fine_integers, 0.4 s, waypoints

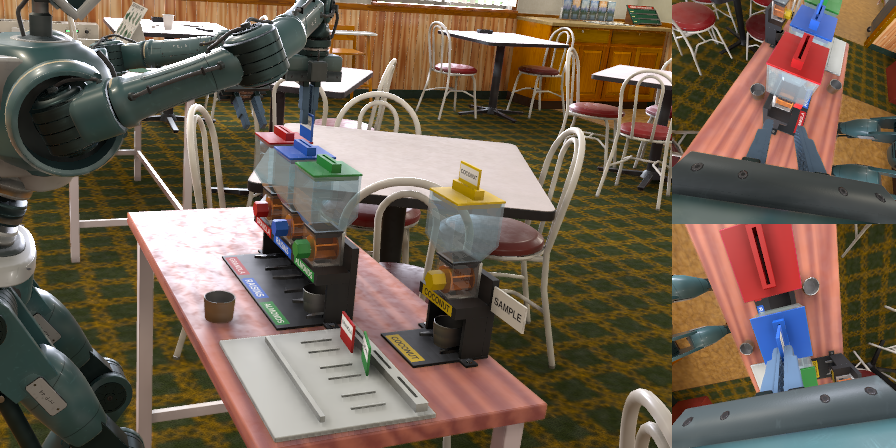R 506 -81 355, 0 0 -100, 100 0 0, 3. L 485 186 287, 13 -70 -71, -98 -18 0, 31. Base. Camera -74 -1553 667, 39 87 -31, 92 -38 8
50618,-8135,35457,22160,22237,35,301,48527,18573,28703,19391,-16120,8005,3092,0,0,0

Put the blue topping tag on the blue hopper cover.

50448,-8320,33762,22103,22296,33,2,48527,18568,28710,19392,-16123,8008,3092,7,-2,0
